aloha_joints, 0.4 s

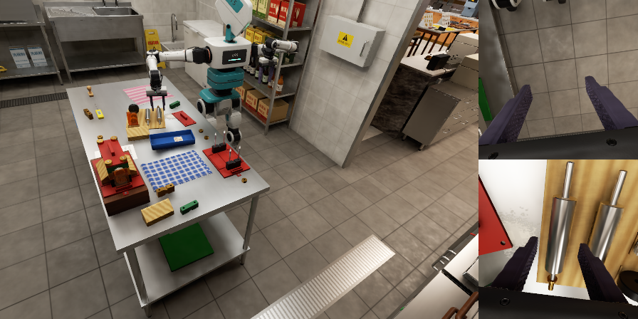R joints 101 121 -102 107 -95 99 3, 154 -593 81, -16 5 -99, -29 -96 0, 61. L joints 108 36 -81 112 111 -102 79, 372 125 266, 0 0 -100, -1 100 0, 80. Torso joints 398. Base. Camera 1758 -1066 1005, -62 47 -63, 54 84 10
[1.877, 0.631, -1.411, 1.950, 1.938, -1.786, 1.387, 0.63, 1.758, 2.120, -1.773, 1.873, -1.666, 1.729, 0.060, 0.48, 0.398, 0.000, 0.000, 0.000]

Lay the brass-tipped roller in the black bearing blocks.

[1.877, 0.631, -1.411, 1.950, 1.938, -1.785, 1.388, 0.63, 1.740, 2.118, -1.859, 1.859, -1.687, 1.627, 0.056, 0.48, 0.398, 0.000, 0.000, 0.000]
